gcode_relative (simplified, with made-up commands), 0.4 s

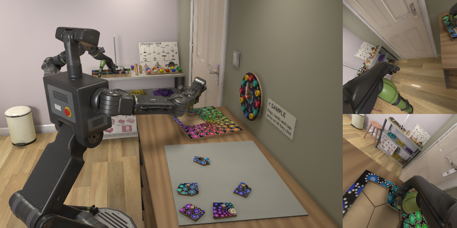R 659 -191 41, 0 1 -100, 64 77 0, 6, tips 15 35 124, 23 56 126, 6 57 126, -10 42 59, -22 41 53. L 413 270 234, 0 0 -100, -100 0 0, 96, tips 15 12 123, 21 -106 124, 4 -106 125, -13 -107 122, -28 -104 102. Base. Camera -719 -1185 748, 70 59 -40, 64 -77 0

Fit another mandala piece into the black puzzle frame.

T1 G91 G1 X6.1 Y0.4 Z-4.2 A0.0 B0.0 C0.0 S0.0
